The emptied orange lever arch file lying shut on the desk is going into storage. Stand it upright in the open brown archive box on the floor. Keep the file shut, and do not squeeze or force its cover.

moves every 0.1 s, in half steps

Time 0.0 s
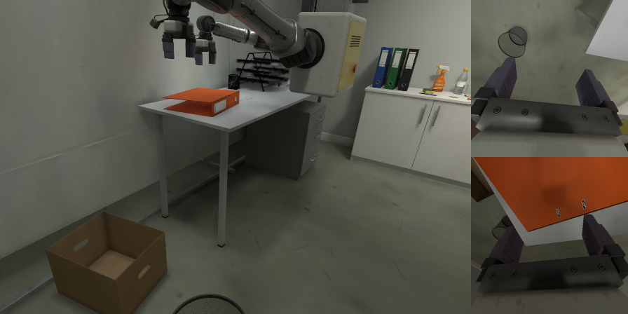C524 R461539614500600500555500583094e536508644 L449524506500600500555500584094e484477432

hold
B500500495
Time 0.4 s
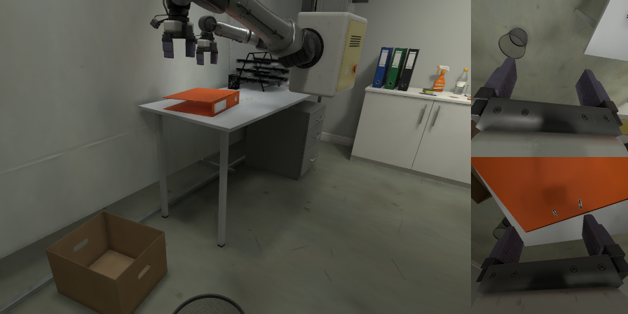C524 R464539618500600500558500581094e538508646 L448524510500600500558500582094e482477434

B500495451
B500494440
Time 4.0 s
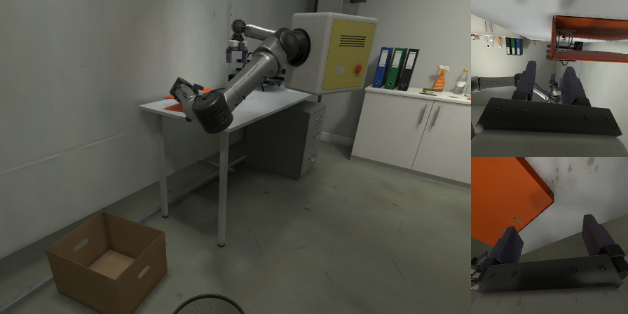C524 R501539659500600500581500558094e581508660 L467575563544539581413493550040e482557453

L504542515503470477500
L503538514503482486500
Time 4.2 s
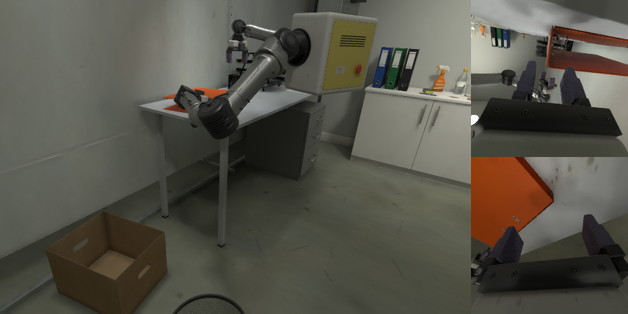C524 R501539658500600500581500558094e581508660 L468579565538535585409500541040e486561452

L503534511501490493500
L502520507
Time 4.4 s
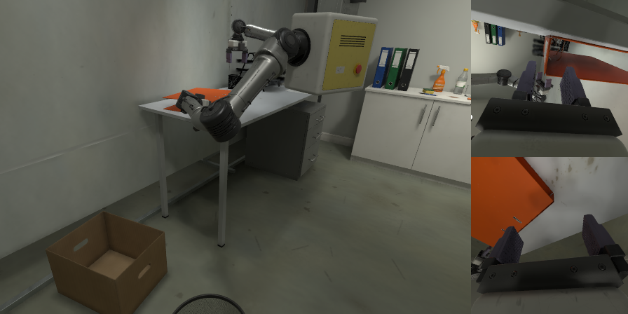C524 R501539659500600500581500558094e581508660 L468583566537534587408502538040e488564453

hold
hold
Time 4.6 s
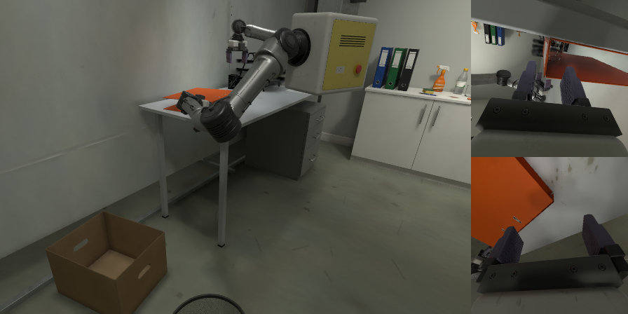C524 R501539659500600500581500558094e581508660 L468583566537534587408502538040e488564453

hold
hold
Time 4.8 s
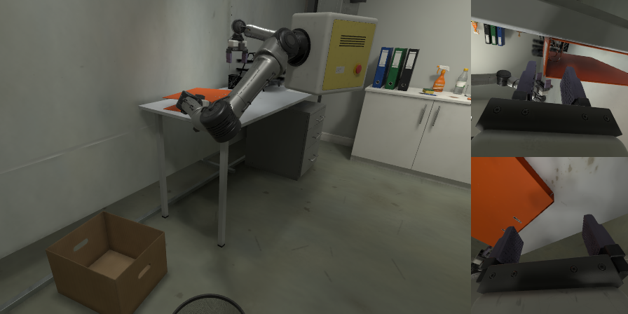C524 R501539658500600500581500558094e581508660 L468583566537534587408501538040e488564453

L516516532
L532528565
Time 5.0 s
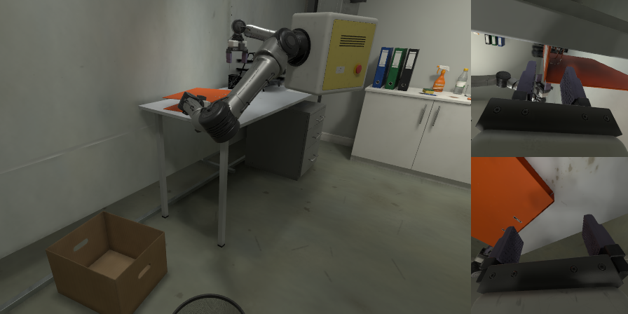C524 R501539658500600500581500558094e581508660 L471585570537534587408502539040e487565455

L534524574
L528516566
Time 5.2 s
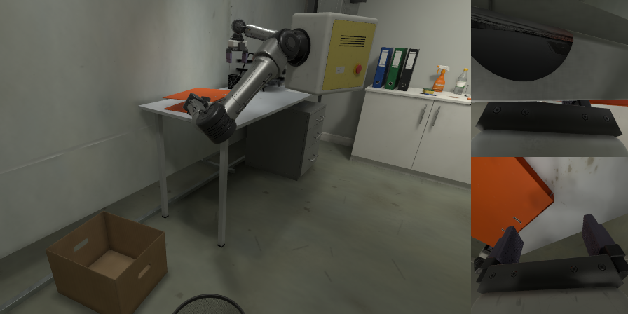C524 R501539659500600500581500558094e581508660 L474588579537534587408501539040e484568460

L519508546
L513502530
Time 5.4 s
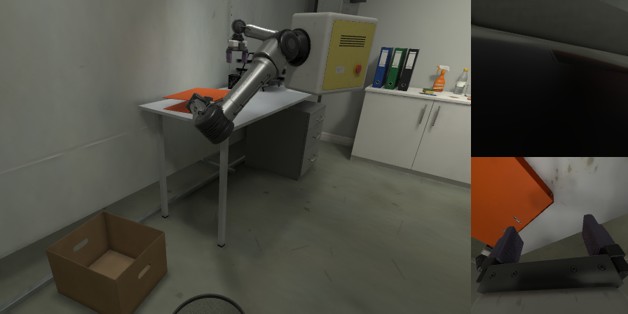C524 R501539659500600500581500558094e581508660 L476588583537534587408501539040e483570464

L506500514
hold
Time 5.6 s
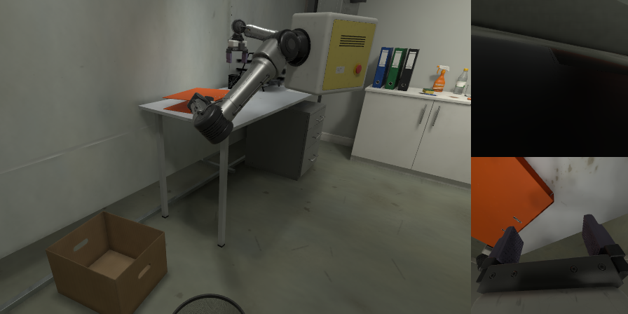C524 R501539659500600500581500558094e581508660 L477588584537534587408501539040e482570466

L500500500
L500500500499500499460
hold
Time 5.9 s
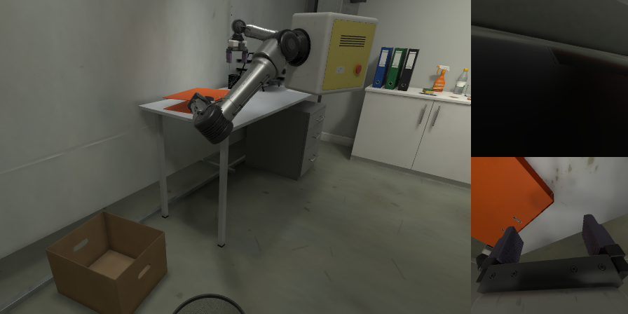C524 R501539658500600500581500558094e581508660 L477588584537534586408502539040e482570466

L500500500500500500500
hold
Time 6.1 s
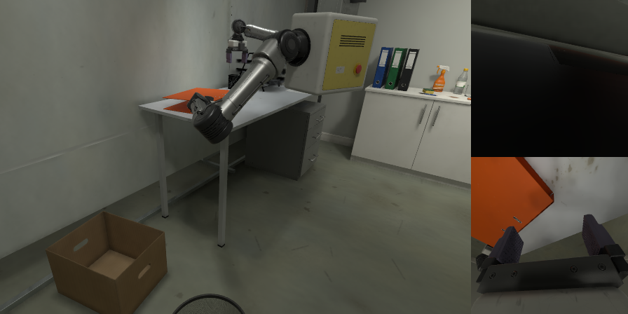C524 R501539659500600500581500558094e581508660 L477588584537534586408502539036e482570466

hold
hold
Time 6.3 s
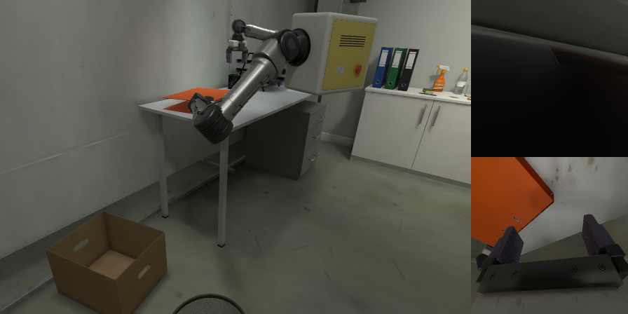C524 R501539659500600500581500558094e581508660 L477588584537534586408502539018e482570466

hold
hold
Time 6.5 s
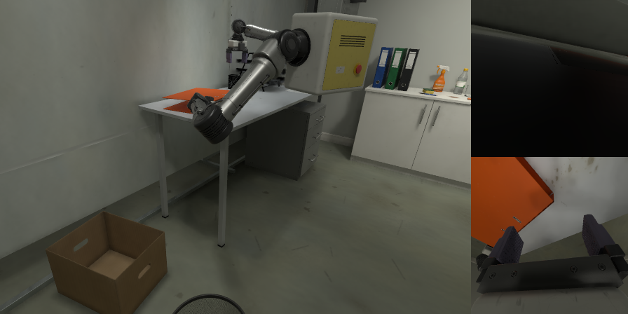C524 R501539659500600500581500558094e581508660 L477588584537534586408502539003e482570466

hold
hold
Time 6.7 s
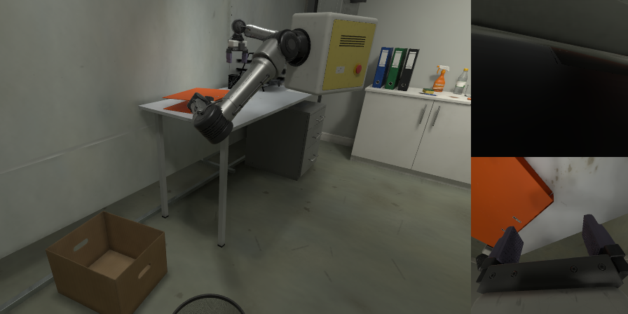C524 R501539659500600500581500558094e581508660 L477588584537534586408502539002e482570466

L496482496492498503500
L494460492485498507500
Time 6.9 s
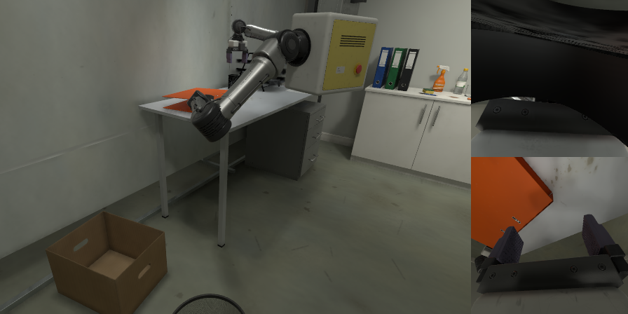C524 R501539659500600500581500558094e581508660 L477586584536538585408502538002e480568465

L490434485476498510500
L487418479469500512500
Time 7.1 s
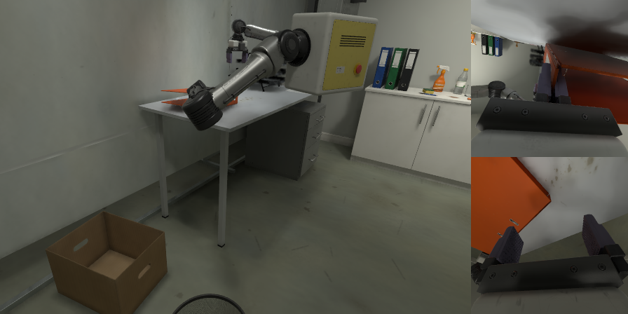C524 R501539659500600500581500558094e581508660 L475578582534548581407502537002e473559464

L488410475468502513500
L491412475468502513500
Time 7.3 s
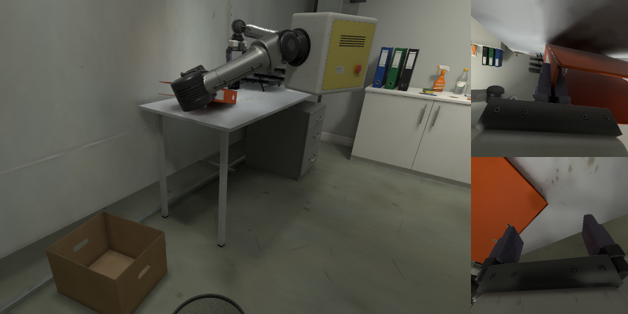C524 R500539659500600500581500558094e581508660 L474568579531560574407502538002e465544463

L493414476469500512500
L491416475469500512500
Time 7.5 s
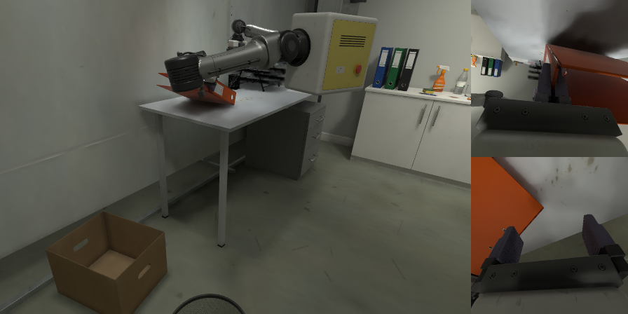C524 R501539659500600500581500558094e581508660 L473559576528570566407502538002e460531464

L488418472469500512500e475366509
L488422472470500513500e487354513
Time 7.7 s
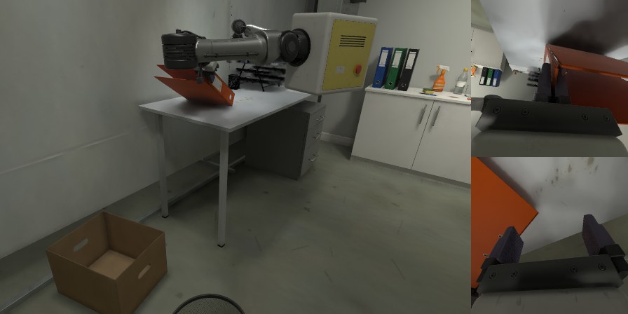C524 R501539659500600500581500558094e581508660 L472550573525579556407502538002e457516465

L488426472469500515500e499360516
L488430472469498515500e509380514
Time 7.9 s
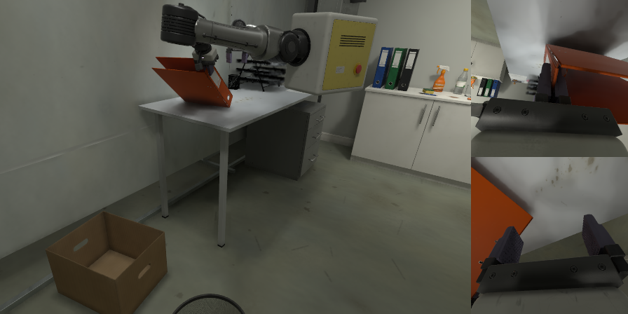C524 R501539658500600500581500558094e581508660 L471542570520587545407502538002e457499467

L488436472469498515500e513404515
L487438470470500513500
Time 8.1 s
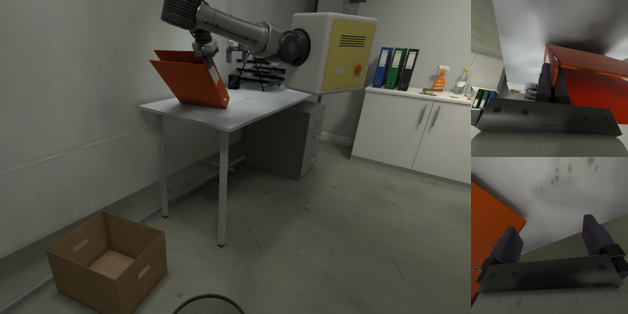C524 R501539659500600500581500558094e581508660 L469535567515593534407502537002e458488469

L485444469470500513500
L485450469469500515500
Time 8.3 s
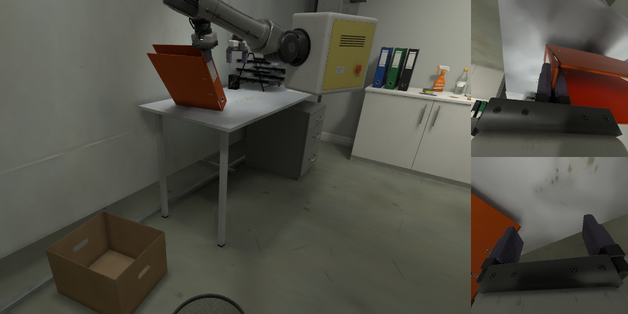C524 R501539659500600500581500558094e581508660 L468529563511597522407502537002e460479471

L487456470469500515500
L487460470469500515500
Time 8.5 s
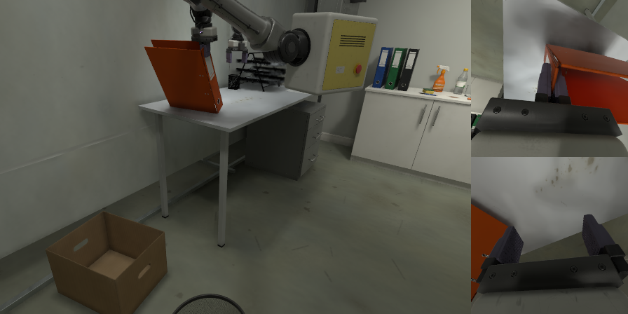C524 R501539659500600500581500558094e581508660 L466525560505599510407501537002e463470473

L481460465470500513500
L473458459470500513500
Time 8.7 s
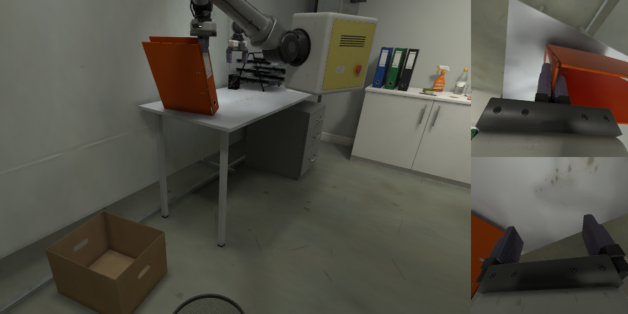C524 R501539659500600500581500558094e581508660 L464520555501600497407502537002e466464475

L457454450469498515500
L444454440471498516500
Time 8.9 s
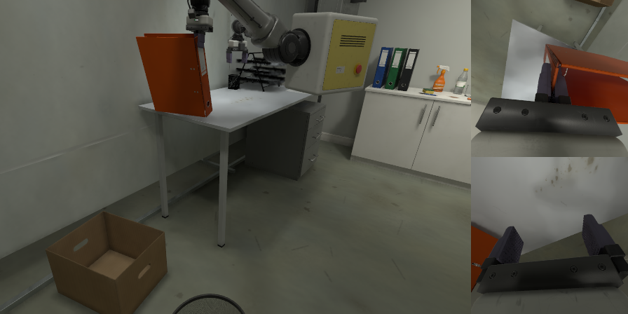C524 R501539659500600500581500558094e581508660 L459516549497599484406503535002e469459477

L433460434476496516500
L428470433479496513500
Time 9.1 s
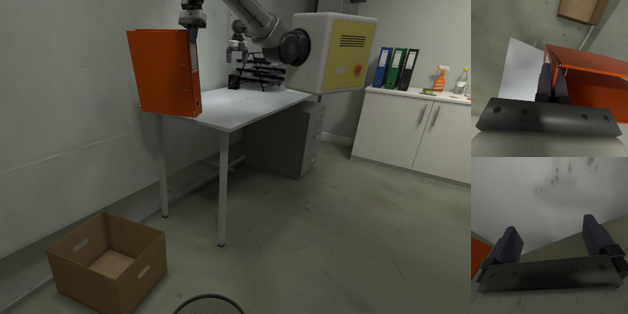C524 R501539659500600500581500558094e581508660 L452512542493596474406502533002e471457475

L437482442485498510500e514498480
L451492458490500510500
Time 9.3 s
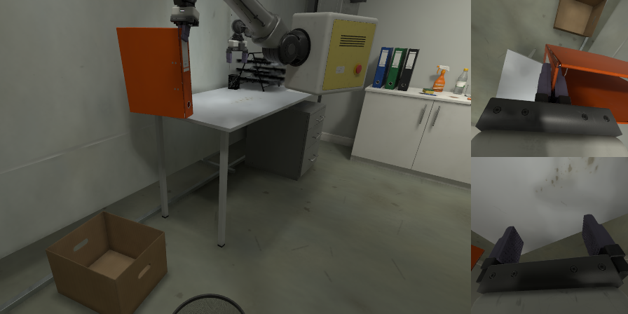C524 R501539658500600500581500558094e581508660 L446510536492594468405502532002e472457473

L471498478496500507500
hold
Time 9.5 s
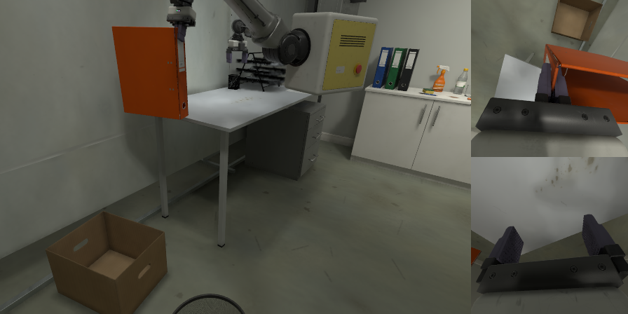C524 R501539658500600500581500558094e581508660 L443510534491594467405502532002e473457472

hold
hold
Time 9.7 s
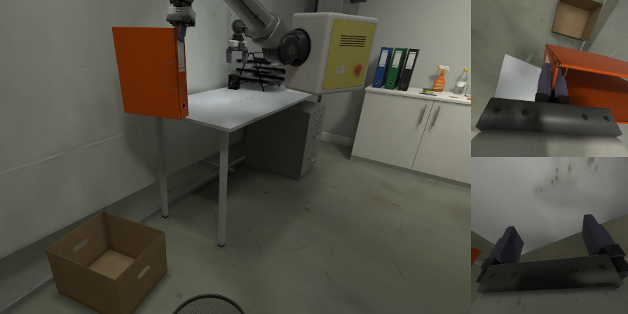C524 R501539659500600500581500558094e581508660 L443511534491594467405502532002e472457472

L499498501503500506500
hold
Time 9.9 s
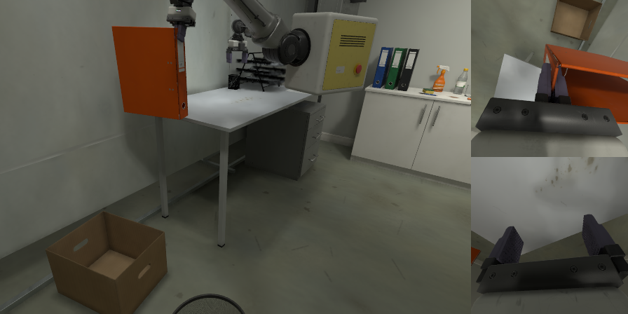C524 R501539659500600500581500558094e581508660 L443511534490594467405501532002e473457472

R500506500e500508500 L499504501e503506500
R500518500e500520500 L499516501e501518501
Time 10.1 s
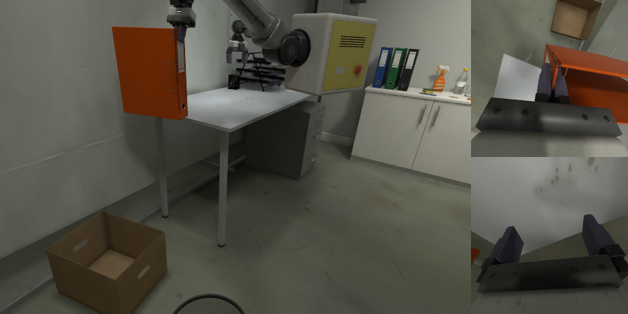C524 R501540659500600500581500558094e581509660 L443512534490594468405501532002e473458472

R500532500e500532500 L497528500501500504500e503530500
R500544500e500540500 L499540499e500538500
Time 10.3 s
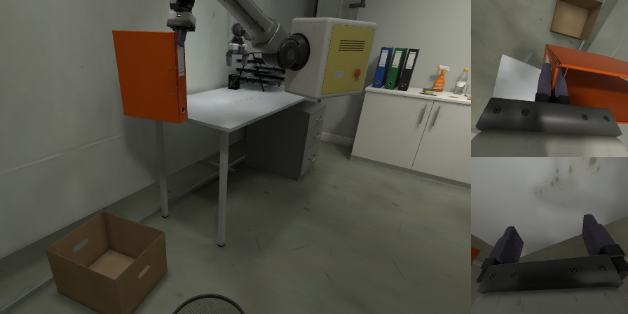C524 R501544659500600500581500558094e581512660 L443516534489594468405500532002e473461472

R499550499e500544500 L500546500e497542500
R499544499e500542500 L500542500e499540501
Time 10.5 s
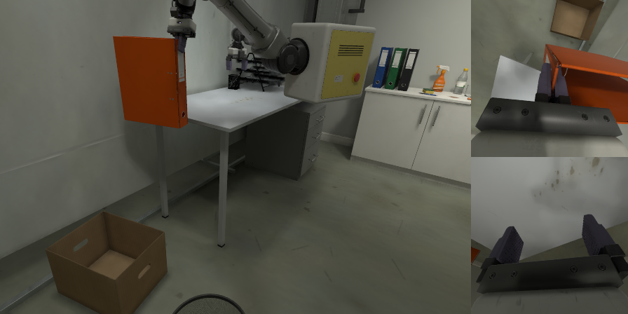C524 R501550658500600500581500558094e581517660 L443522534489594468405501532002e472466472

R499540501e500538500 L499536501e501538501
R499540501e500540500 L499536501e501538501
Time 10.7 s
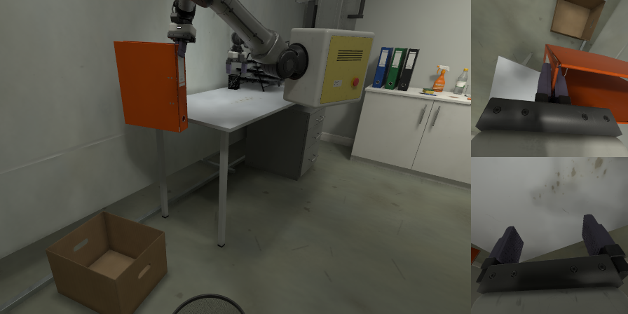C524 R501554659500600500581500558094e581522660 L443526534489594468405501532002e472470472

R500536500e500538500 L499534501e501536501
R499536499e500536500 L499534499e501536501
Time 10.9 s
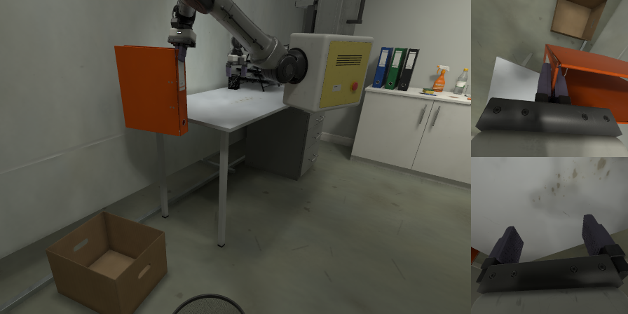C524 R501558658500600500581500558094e581526660 L443530534489594468405501532002e472474472

R499536501e500536500 L497532500e503536500
R500536500e500538500 L499534501e501538501
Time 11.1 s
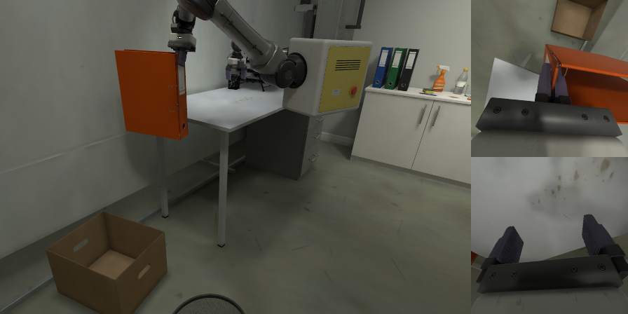C524 R501563659500600500581500558094e581530660 L443534534489594468405501532002e472478472

R500538500e500540500 L499536501e500538500
R500536500e500536500 L500534500e501536501
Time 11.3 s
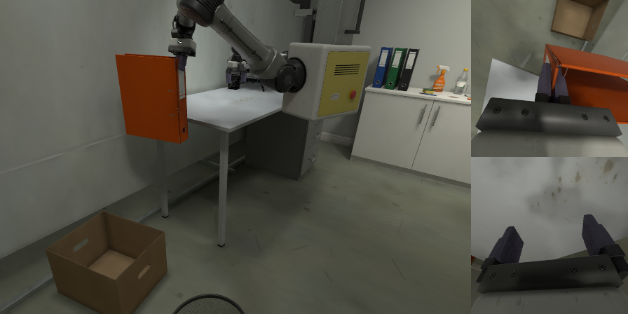C524 R501567659500600500581500558094e581534660 L443538534489594468405500532002e472483472

R499536499e500536500 L500534500e503536500
R497538500e500538500 L497534500e501538501
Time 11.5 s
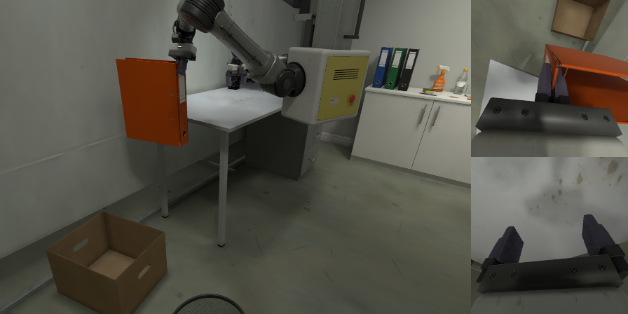C524 R501571658500600500581500558094e581538660 L443543534489594468405501532002e472487472

R497536500e499538499 L497532500e501538501
R500528500e499532499 L499524501e504534501
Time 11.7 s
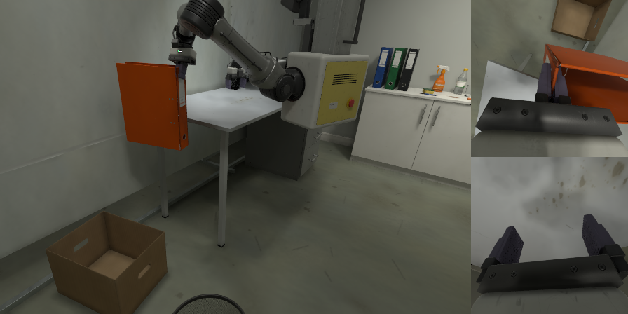C524 R501575658500600500581500558094e581543660 L443546534490594467405501532002e472491472

R500514500e500520500 L499512501e504522501
hold
